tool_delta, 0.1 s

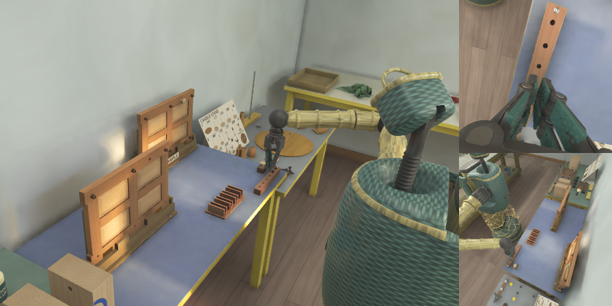R 266 904 1649, -2 100 1, -89 -2 46, 6. Base. Camera 995, 4 46 89, 100 -8 0

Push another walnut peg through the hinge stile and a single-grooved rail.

R536503475491500500494 B500500500
